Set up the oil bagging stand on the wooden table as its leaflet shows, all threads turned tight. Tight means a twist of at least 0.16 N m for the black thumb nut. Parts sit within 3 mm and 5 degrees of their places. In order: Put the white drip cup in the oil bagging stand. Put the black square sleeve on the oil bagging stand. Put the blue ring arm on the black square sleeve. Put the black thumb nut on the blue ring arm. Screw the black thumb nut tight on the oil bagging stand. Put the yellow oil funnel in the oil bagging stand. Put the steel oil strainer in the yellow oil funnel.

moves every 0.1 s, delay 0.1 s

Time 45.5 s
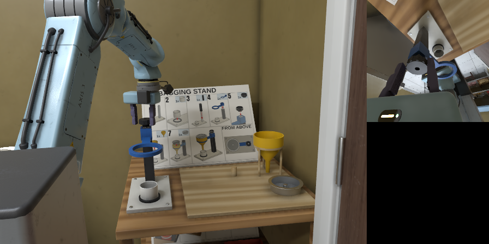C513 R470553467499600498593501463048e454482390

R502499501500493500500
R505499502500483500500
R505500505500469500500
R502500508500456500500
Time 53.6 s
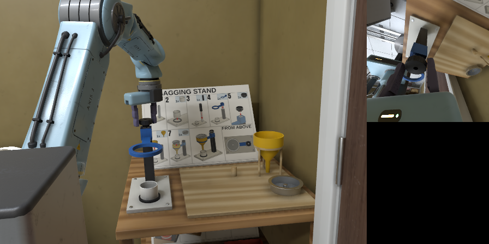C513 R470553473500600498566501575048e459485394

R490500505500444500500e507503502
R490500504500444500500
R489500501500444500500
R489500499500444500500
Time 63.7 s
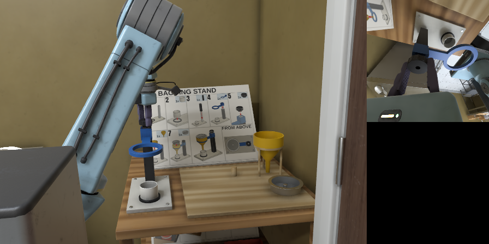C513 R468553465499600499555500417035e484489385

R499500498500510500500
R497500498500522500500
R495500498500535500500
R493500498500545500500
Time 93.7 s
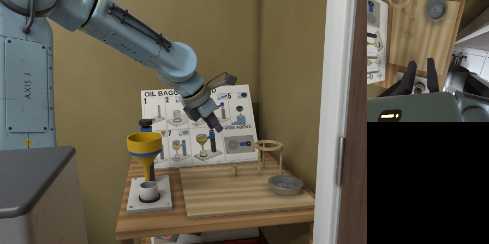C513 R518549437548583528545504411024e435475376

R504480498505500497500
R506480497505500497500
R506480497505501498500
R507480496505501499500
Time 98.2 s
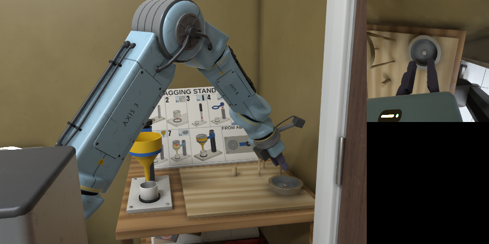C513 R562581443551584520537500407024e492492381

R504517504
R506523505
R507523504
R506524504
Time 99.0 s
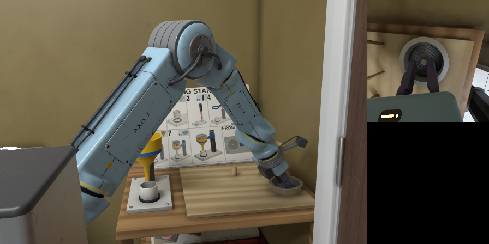C513 R566596446551584520537500407024e498500390

hold
hold
R499500500499500500476
hold
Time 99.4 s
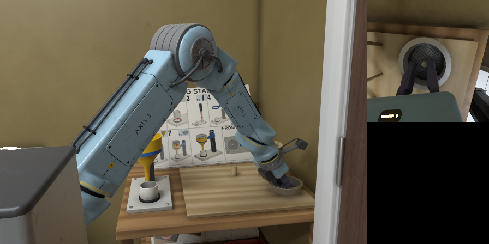C513 R567597447551584520537500407024e498501391

hold
hold
hold
hold
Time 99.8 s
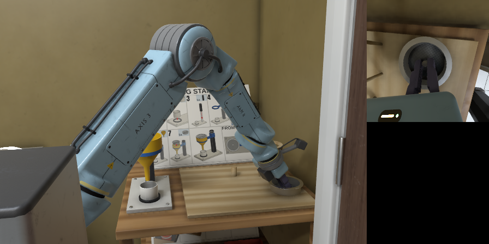C513 R566597447551584520537499407011e498501391

hold
hold
R499491500
R496481500
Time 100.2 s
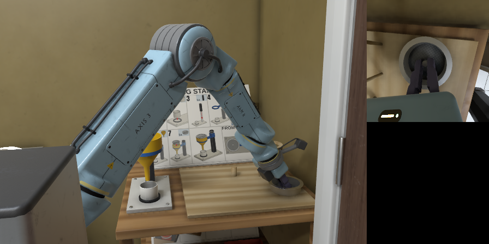C513 R566597447551584520537499407010e498501390

R488472499501499500500
R480466499500498500500
R472461499500497500500
R468459499500497500500
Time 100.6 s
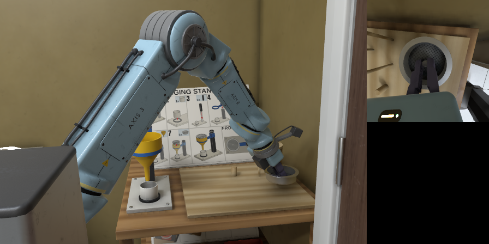C513 R561586446550584521539500408010e493495385

R465458498500497500500
R463460498500497500500
R460463497500497500500
R457467497500496500500
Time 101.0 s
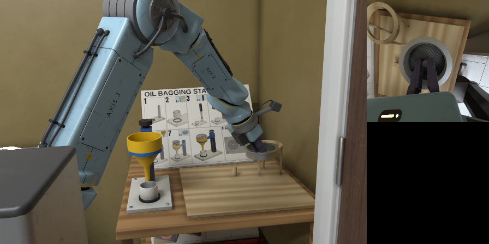C513 R544567445549584524543500410010e477481374

R453470498500496500500
R451475498499497500500
R449480497499497500500
R447483497500496500500
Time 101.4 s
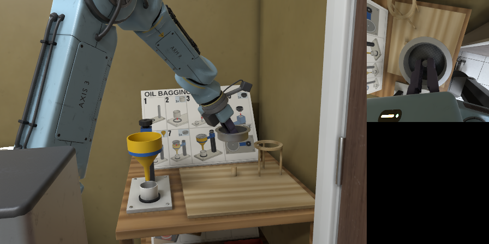C513 R527555444548584526548500412010e465476368

R447485497500497501500
R446487497500497501500
R446490497500497500500
R446491497500497500500
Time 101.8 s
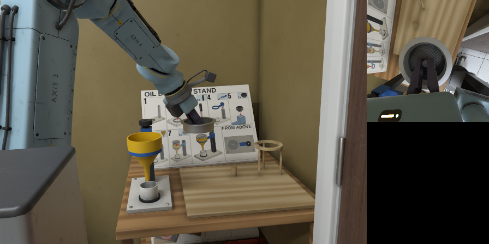C513 R503549443546584529552500415010e451472360

R448493497500497500500
R452495497500497500500
R460501498500497500500
R469506499
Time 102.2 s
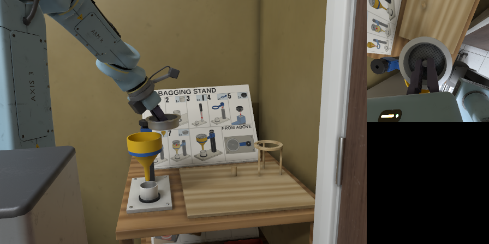C513 R479546441545583532557500418010e440470352

R479509499500499501500
R488508499500499501500
R496506499
R499503500
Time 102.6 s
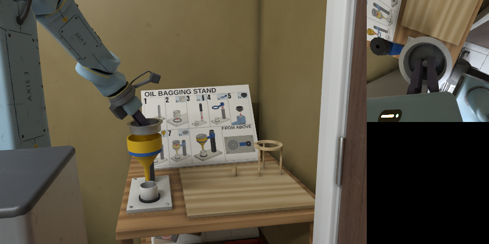C513 R471549441544584532558501419010e439470351

hold
hold
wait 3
R499501500
R498503500
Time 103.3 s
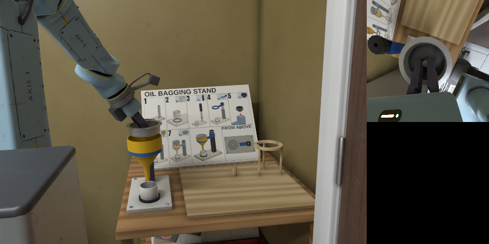C513 R471549441544584532558501419010e439470352

R498505501
R499506501
R500506500
R500505499
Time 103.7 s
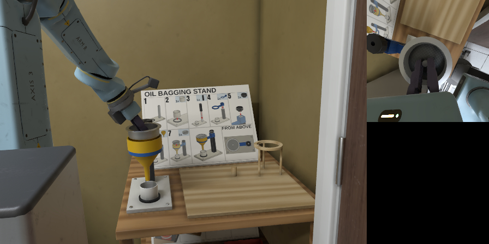C513 R470552441544584532558501419010e440470353

R500505500
R500506500
R500506500
R500505500
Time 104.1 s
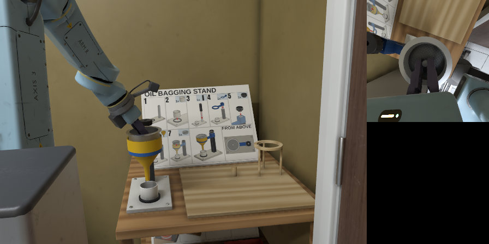C513 R470555441544584532558501419010e441471354

R500505500
R500506500
R500506500
R500506500
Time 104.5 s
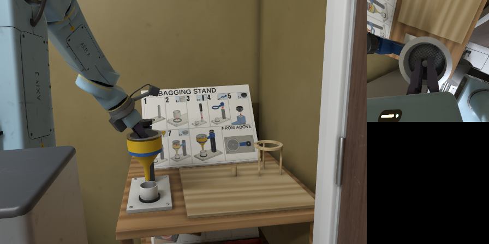C513 R470557441544584532558501419010e442471356

R500505500
R500500500
hold
hold
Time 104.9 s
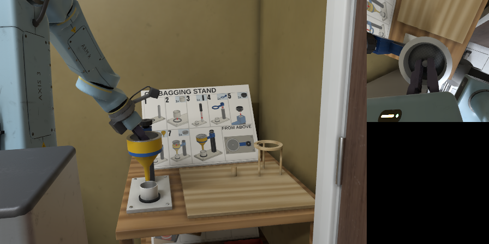C513 R470558441544584532558501419010e442471356

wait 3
R501500500
R501500499
R502500499
hold
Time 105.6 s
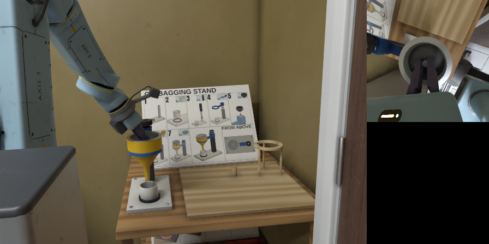C513 R470558441544584532558501419010e442471356

R500500500500500500511
hold
hold
hold
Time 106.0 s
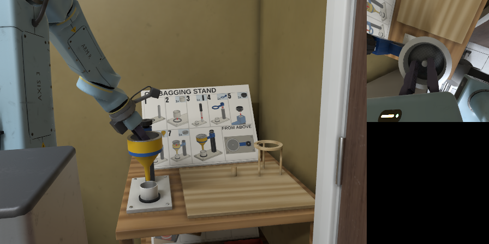C513 R471558441544584532558501419021e442471356

hold
hold
R498491497
R497480494
R496469488
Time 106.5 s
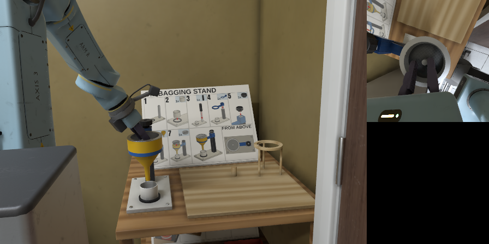C513 R470553440544584533558501419021e440470352

R496463483500500499500
R494461478
R494463474
R494470475
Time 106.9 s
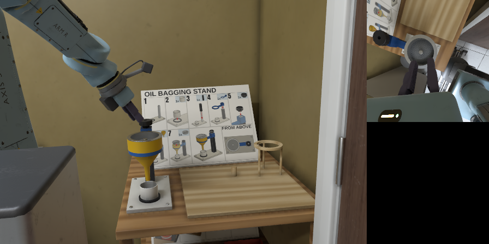C513 R468539432545583533559501419021e432471341

R494477480500501500539
R496483485
R497489489
R498495495
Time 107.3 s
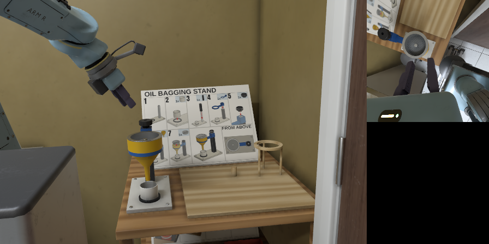C513 R465529423545583533558501419040e425473328

R500498498
hold
R500500500
hold
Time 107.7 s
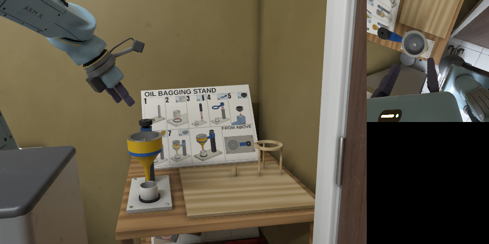C513 R465529423545583533558501419060e424473328

hold
hold
hold
hold
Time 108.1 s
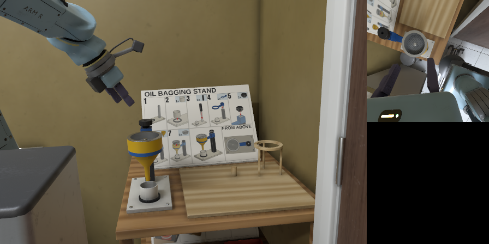C513 R465529423545583533558501419060e424473328

hold
hold
hold
hold
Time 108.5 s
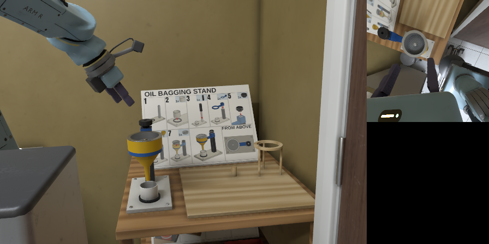C513 R465529423545583533558501419060e424473328

done
